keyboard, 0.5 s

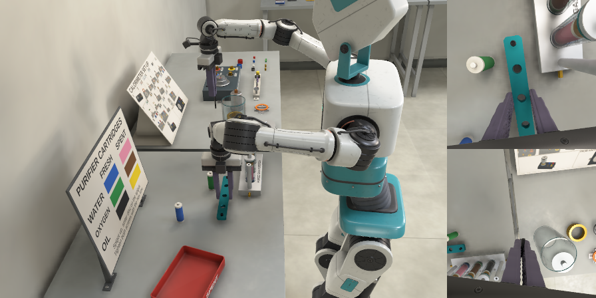R -87 741 1525, 0 100 0, 35 0 94, 4. L -55 958 1166, 0 100 0, 100 0 -10, 32. Base. Camera 995, -3 55 83, 100 6 0

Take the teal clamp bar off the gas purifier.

R> x4 L> f21 s1 z14
